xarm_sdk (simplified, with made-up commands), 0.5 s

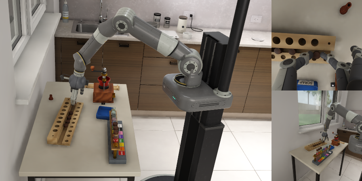R 580 -381 59, 15 -6 -99, -34 -94 0, 20, tips 0 -23 175, 30 110 168, 0 21 178, -30 110 168. Base. Camera 887 1380 1059, -33 -83 -45, -94 33 9
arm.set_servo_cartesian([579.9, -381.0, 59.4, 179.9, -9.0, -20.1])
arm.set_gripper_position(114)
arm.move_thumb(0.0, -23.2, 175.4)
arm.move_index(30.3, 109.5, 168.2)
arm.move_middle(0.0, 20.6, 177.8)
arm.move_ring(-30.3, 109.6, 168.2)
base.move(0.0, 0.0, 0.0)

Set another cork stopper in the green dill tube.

arm.set_servo_cartesian([550.6, -297.2, 122.1, 179.8, -8.8, -0.6])
arm.set_gripper_position(31)
arm.move_thumb(0.0, -20.0, 174.7)
arm.move_index(30.3, 106.4, 170.3)
arm.move_middle(0.0, 15.1, 175.8)
arm.move_ring(-30.3, 106.6, 170.3)
base.move(0.1, 0.0, 0.0)
